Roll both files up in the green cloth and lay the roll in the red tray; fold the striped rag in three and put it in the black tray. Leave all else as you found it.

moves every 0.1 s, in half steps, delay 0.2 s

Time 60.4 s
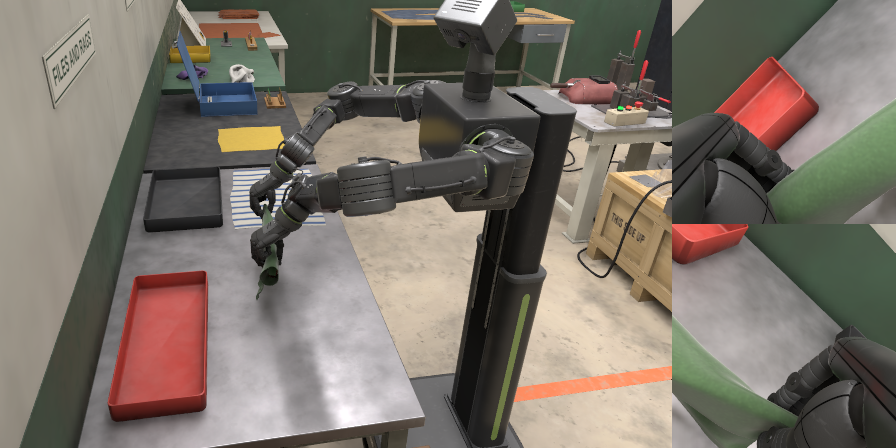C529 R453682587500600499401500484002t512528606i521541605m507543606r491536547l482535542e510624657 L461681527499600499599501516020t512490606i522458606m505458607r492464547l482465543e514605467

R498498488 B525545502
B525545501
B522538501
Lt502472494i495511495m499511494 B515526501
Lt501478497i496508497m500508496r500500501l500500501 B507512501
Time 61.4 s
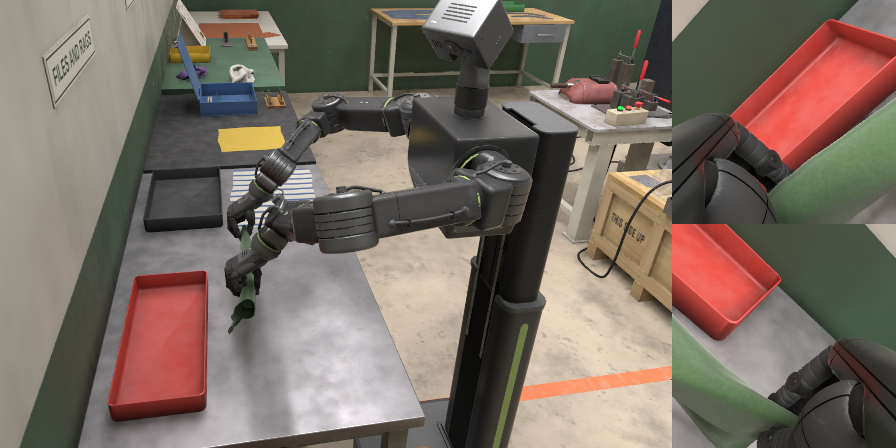C529 R444682559500600499401500483002t512528606i521541605m507543606r491536547l482535542e500623629 L452681499499600499599501517020t513490606i522458606m507458607r492465550l482466545e505605440

hold
hold
hold
hold
hold
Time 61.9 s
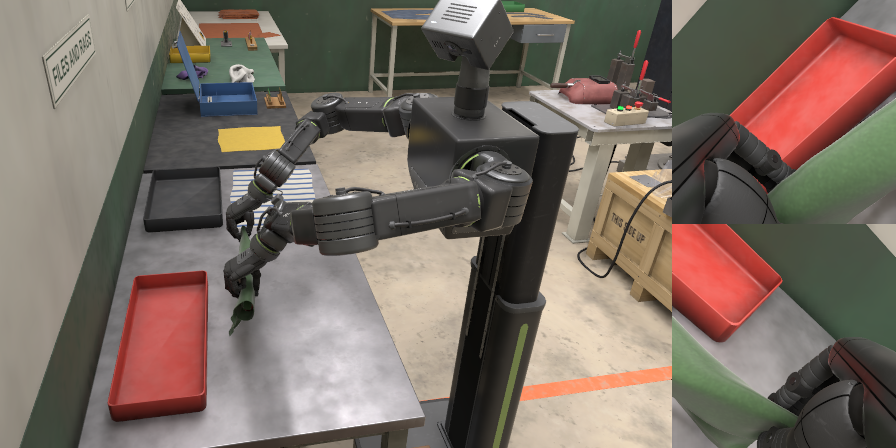C529 R443682558500600500401500483002t512528606i521541605m507543606r491536547l482535542e500623629 L452682498500600500599501517020t513490606i522458606m507458607r492465551l482466546e505605440

hold
hold
hold
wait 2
R491500464 L493496465
R479502428 L485496429
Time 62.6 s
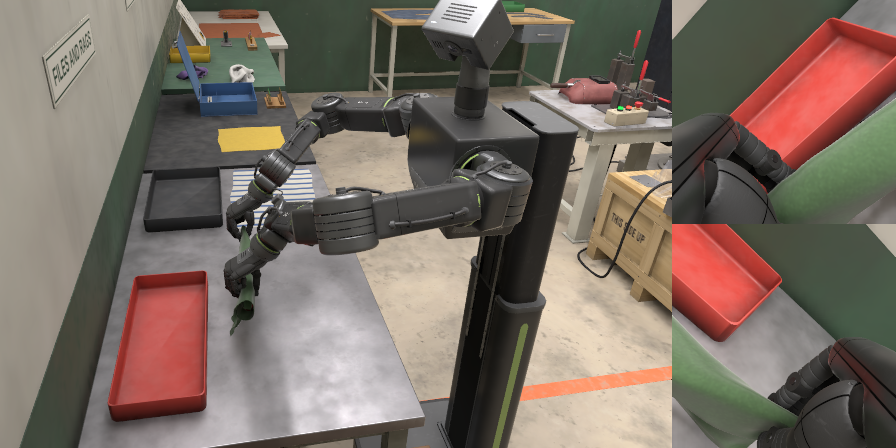C529 R443682558500600500401500483002t512528606i521541605m507543606r491536547l482535542e500623629 L452682498500600500599501517020t513490606i522458606m507458607r492465551l482466546e505605440

R471504400 L477496401
R469504390 L475496391e538494441
R469502390 L475496391e534490451
R468502392 L476496393500498500500e536488453
R465504397500498502500 L473496399
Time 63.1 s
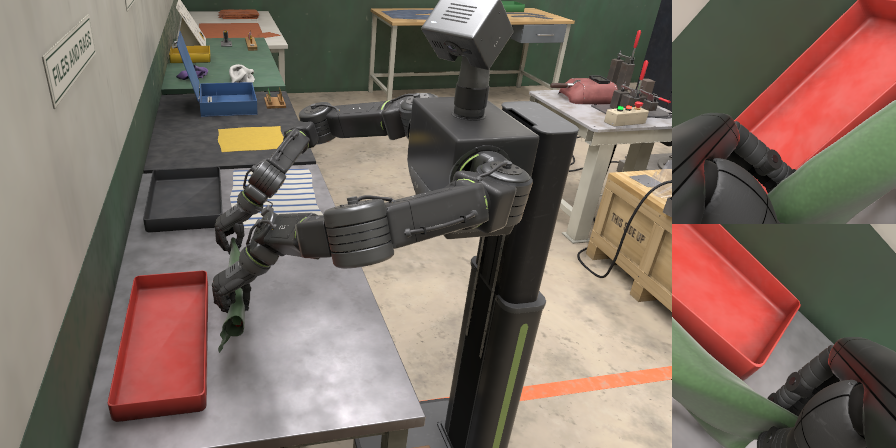C529 R438683542501600500401501483002t512528606i521541605m507543606r491536547l482535542e492627618 L447681482500600500599500517020t513490606i522458606m507458607r492465551l482466546e510604432

R460506407e465510399 L466498408
R447512425e473504411 L453506428
R436518445500500502500 L439516448
R428526466 L430526467
R428534481 L428532481
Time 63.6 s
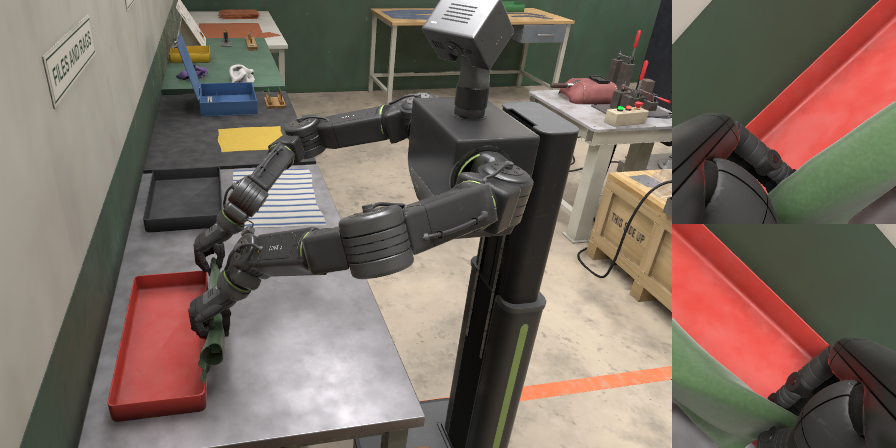C529 R429685523501600500402501482002t512528606i521541605m507543606r491536547l482535542e483629598 L440682463500600500598500518020t513490606i522458606m507458607r492465551l482466546e516603424

R437542490 L437540488
R446548494 L447546492
R452548495 L453546493
R454544495 L456542495
R454536495 L454534495
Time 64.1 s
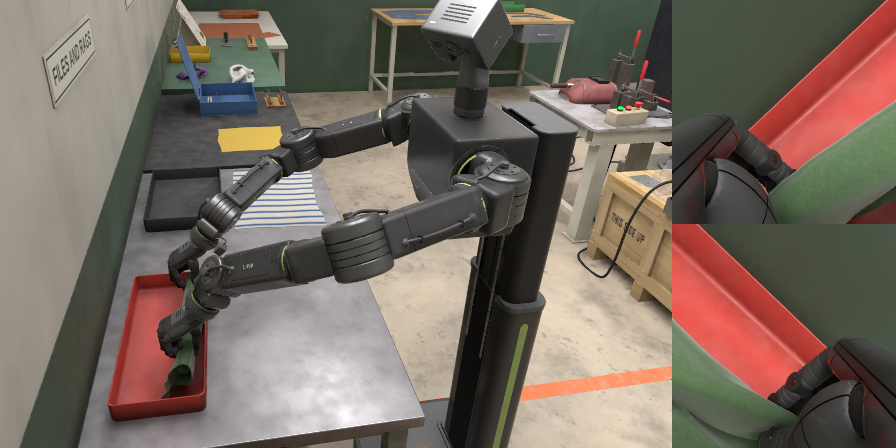C529 R414695518501600500402501482002t512528606i521541605m507543606r491536547l482535542e482633582 L425691458500600500598500518020t513490606i522458606m507458607r492465551l482466546e509612433

R454526495 L456526495
R468516497 L470516497e481526546
L486506500e487516528
hold
R501498504
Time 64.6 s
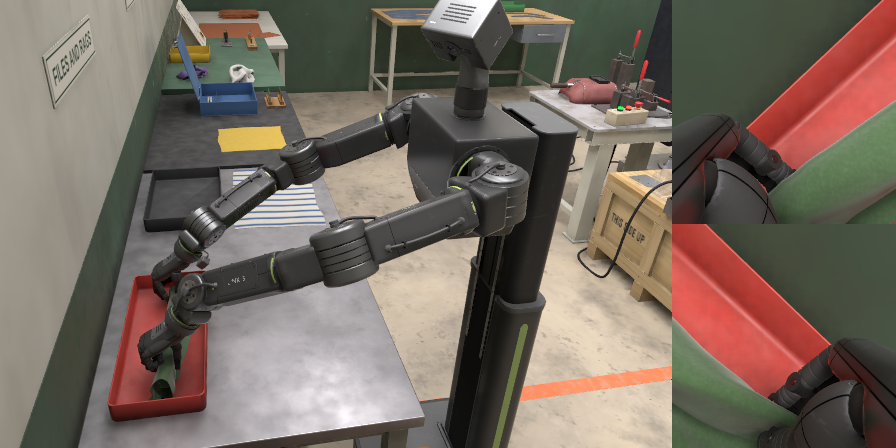C529 R406700516501600500402501482002t512528606i521541605m507544606r491536547l482535542e483635570 L417697457500600500598500518020t513490606i522458606m507458607r492465551l482466546e505619442

hold
hold
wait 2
L505496505
hold
hold
